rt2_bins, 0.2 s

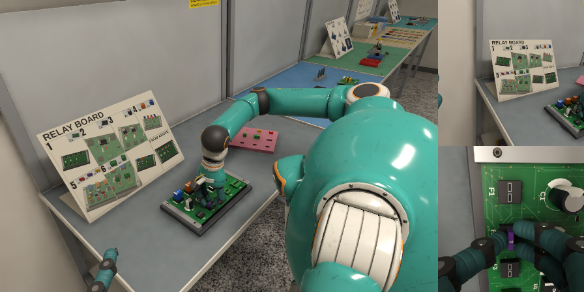R 379 27 55, 10 1 -100, 98 -15 9, 4, tips 0 -11 145, 12 10 146, -12 11 146. L 349 479 326, 76 -64 -7, -64 -77 6, 126, tips 0 75 145, 12 -74 147, -12 -74 147. Base. Camera 61 555 664, 40 -74 -55, -88 -47 -1

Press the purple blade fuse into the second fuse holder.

0 128 128 128 128 128 128 245 128 128 128 128 128 128 128 128 128 128 128 128 128 128 128 0 128 128 128 128 128 128 128 128 128 128 128 128
